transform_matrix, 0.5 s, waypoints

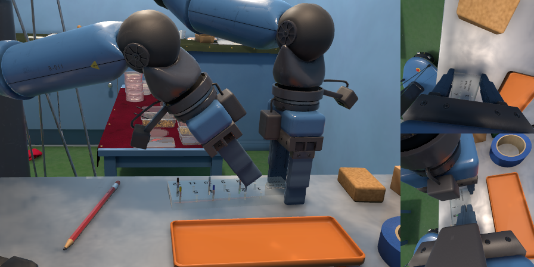R 620 -42 48, 45 43 -79, 69 -72 0, 2. L 655 19 15, 0 0 -100, 69 -72 0, 60. Camera 835 -508 276, -51 80 -32, 83 55 4
right matrix: 0.568 0.691 0.447 0.620 0.544 -0.723 0.426 -0.042 0.618 0.002 -0.787 0.048; gripper: 0.002
left matrix: 0.724 0.690 -0.001 0.655 0.690 -0.724 -0.002 0.019 -0.002 0.001 -1.000 0.015; gripper: 0.060

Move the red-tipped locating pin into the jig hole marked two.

right matrix: 0.568 0.691 0.447 0.621 0.545 -0.723 0.425 -0.042 0.616 0.002 -0.787 0.041; gripper: 0.000
left matrix: 0.723 0.691 -0.002 0.655 0.691 -0.723 -0.003 0.019 -0.004 0.001 -1.000 0.012; gripper: 0.050
